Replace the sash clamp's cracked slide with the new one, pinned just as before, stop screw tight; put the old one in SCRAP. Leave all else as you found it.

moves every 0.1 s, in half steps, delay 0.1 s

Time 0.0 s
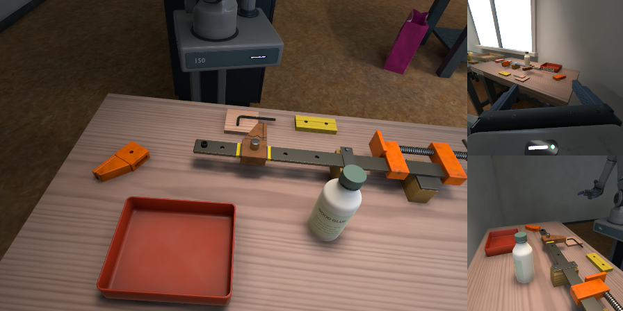C548 R437572458539507408409487460110e452489513

hold
R497502493503498509500
R491504480507496519500
R485510457516488541500
R478518434526480567460
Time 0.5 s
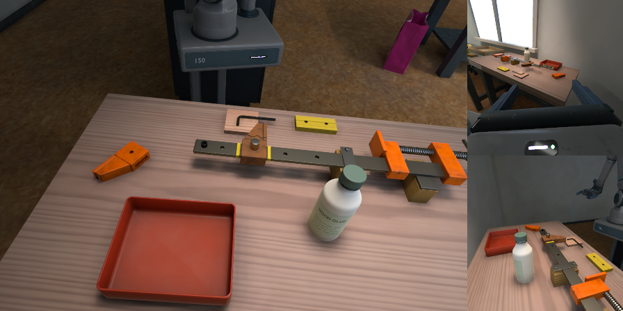C548 R436573455540513409412480458110e453488512

R484526412533468584460
R495530402536458591460
R514532401534446591460
R530532403533438584462
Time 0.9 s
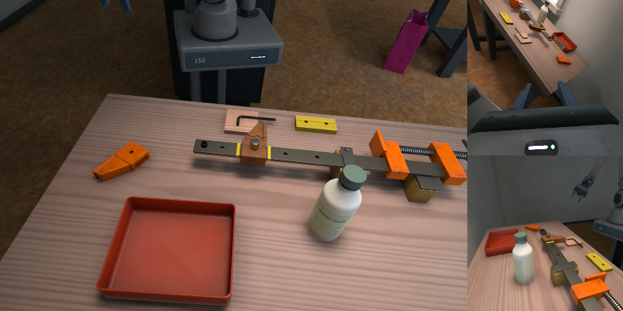C548 R434579435539562432457447427030e470481495

R545534408530430576500
R555532412528422567500
R562532417523418558500
R570530420520414550500
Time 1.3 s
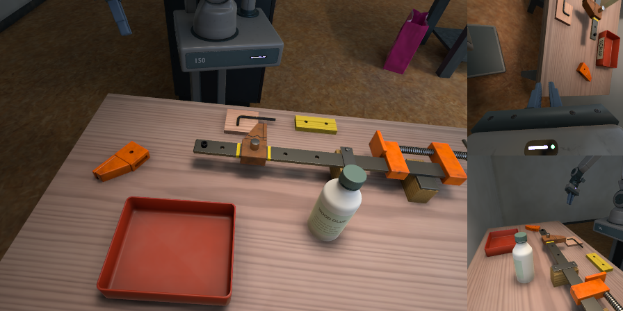C548 R445586416528590467529459413014e476480488

R575530425516412541500e460512457
R580530428512412536500e456518448
R584530432507410530500
R589530435502410525500
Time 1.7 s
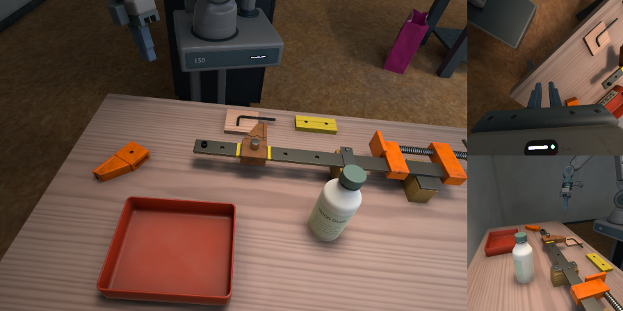C548 R462593401516598490584481448014e467484477

R591530438499410522500
R594530442493410521500
R598530445487408518500
R601530451483410518500e505520444
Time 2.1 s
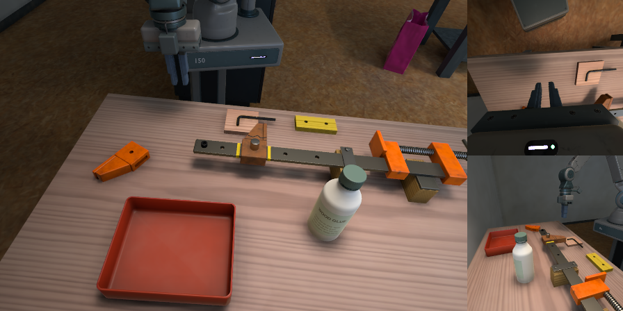C548 R479598390507600494600494503014e465487466

R604530458478410521500e516516450
R609532465474410522500
R611532477472412526500
R609530489469412529500
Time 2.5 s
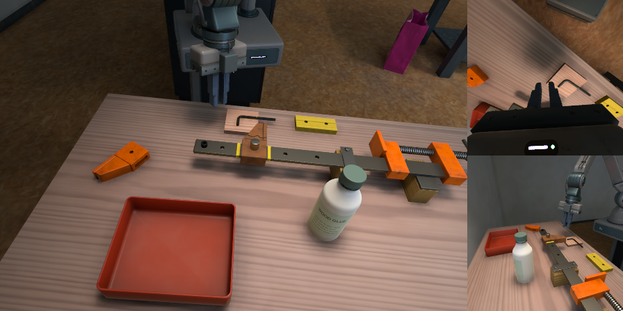C548 R501605382500598480576513563014e469491455

R602526506466418533500
R594524521468424533500e589490498
R575518526473438530500e569496501
R549512522480458521500
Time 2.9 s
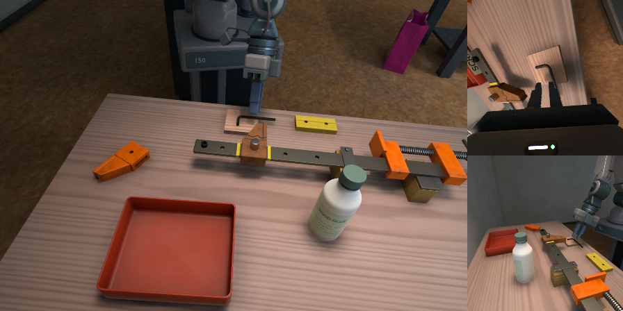C548 R523611385496589455519545587014e489489451

R526504512488476512500
R511502506495490505500
hold
R498500500
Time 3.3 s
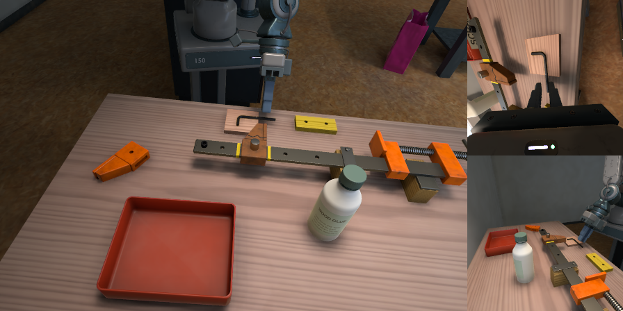C548 R527612386496587450507550586014e492490451

hold
R498504498
R501514496498500502500
R501522494
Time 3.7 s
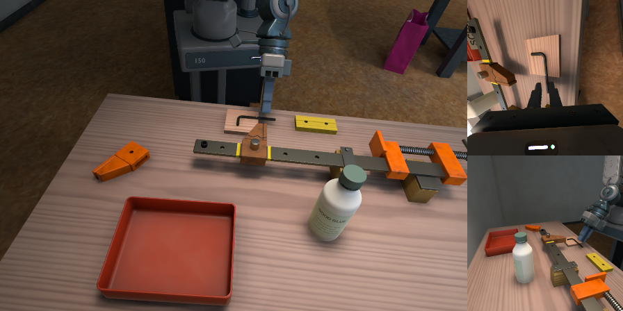C548 R527613386495586450507551586014e492490450

R499524492
R497520491
R499514494
R501508496
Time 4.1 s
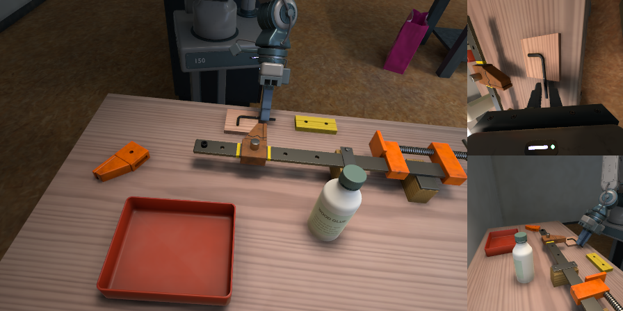C548 R527617384495586449507551586014e492493445

R501504496
R498502498500502500486
hold
hold
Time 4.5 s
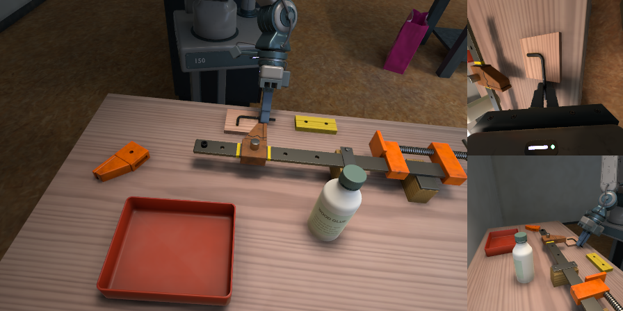C548 R526618384495586449508551586005e492494444

hold
R500496500500498502500
R500490500
R494478499504494511500
R486464496512484526500
R479458491520474540500e494492513
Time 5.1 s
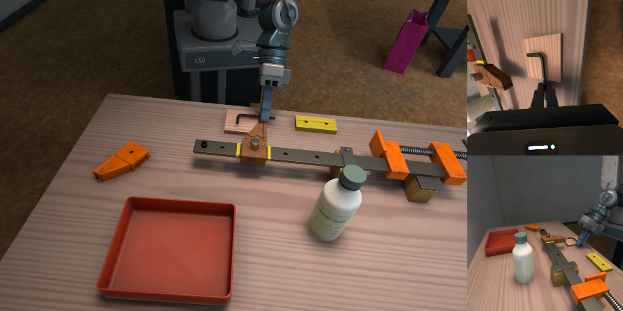C548 R526616384493586450504550586005e493492446

R472458487529468547500e483504493
R464460486534462552500e483510479
R456460481541456559500e489520468
R445460475550450565500
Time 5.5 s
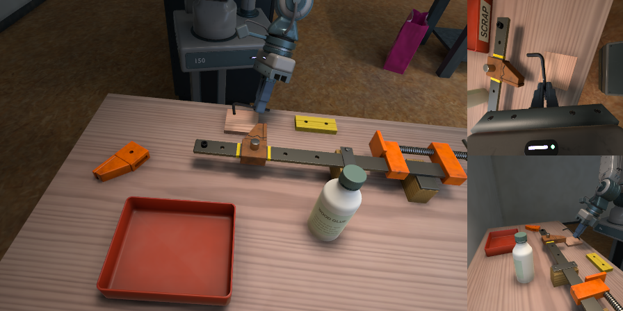C548 R519606381471589465467525591005e490493445

R438460470562448567500
R436460468568448566500
R435464465573450560500
R433470463576454557500
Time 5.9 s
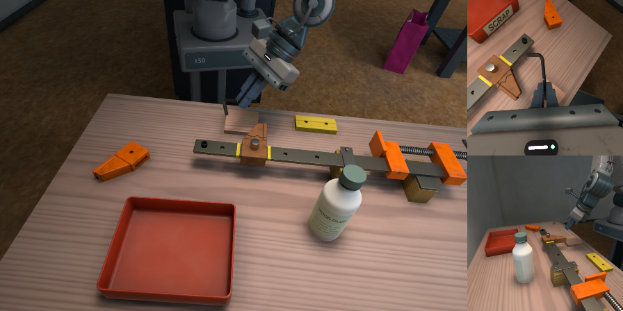C548 R509598376444581484439473574005e491500436

R437480466577460551500
R444492469574466544500e516570436
R459502477559476534500
R474506486541484523500
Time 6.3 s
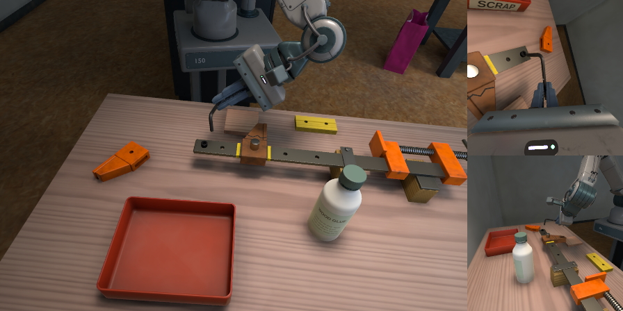C548 R496594368420560504443422526005e494513423

R489504494520492511500e518516489
R496502497507496505500
hold
hold
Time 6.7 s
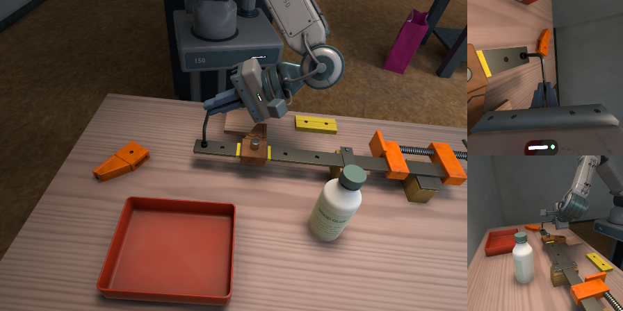C548 R493595366413549508451413506005e497518419

R498504500500498498500
R498508502
R497508504502498498500
R499506504
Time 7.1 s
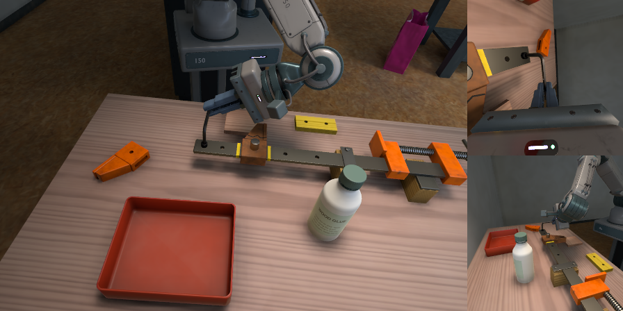C548 R492596367413550508451413505005e496518418

R498504502
R494502497
R497502495500500500500
R501502494
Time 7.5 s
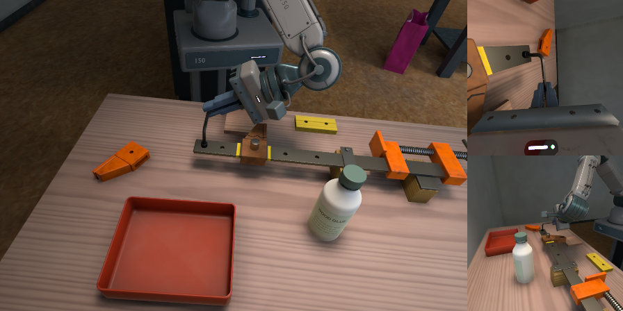C548 R492597367414550507450413504005e496518418

R504502499
R504502501
R501502504
R499502506
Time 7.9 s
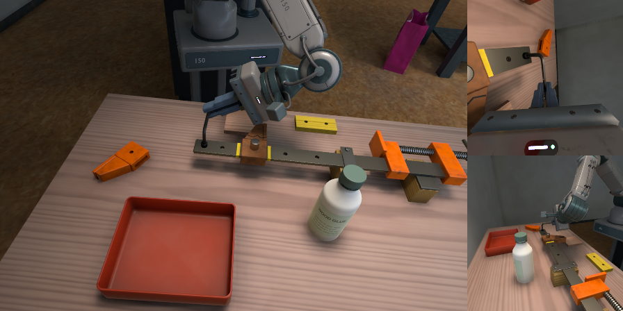C548 R492597366413549507451413505005e497518418

R498502502
R498502500
hold
R500500500
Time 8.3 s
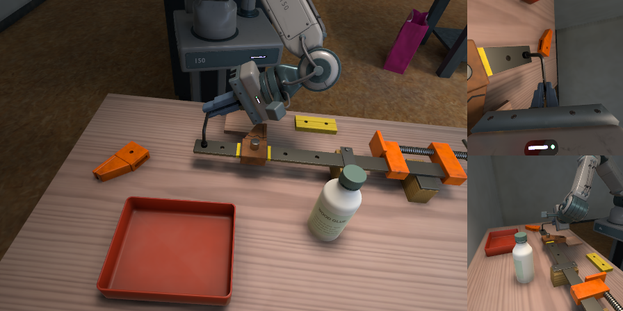C548 R492597367413550507451413505005e496518418

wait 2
R500502500
R500502500500498500500
R494502499500490500500
R490500498500480500500
